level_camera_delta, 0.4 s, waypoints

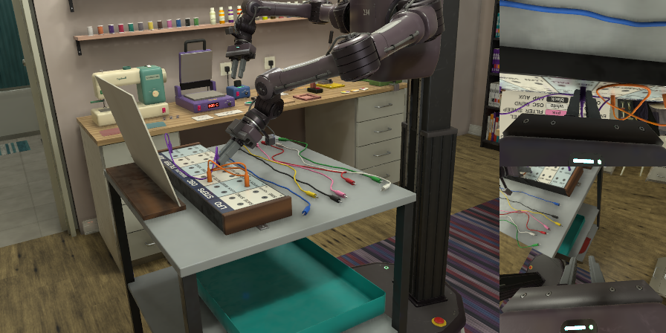R -68 285 1871, -21 83 -52, -84 11 53, 22. L -107 424 1273, -69 61 -38, 48 0 -88, 10. Base. Camera 491, -2 33 94, 100 6 0

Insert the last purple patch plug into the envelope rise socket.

R500500500500500500498 L499500500501500501512 B500500500
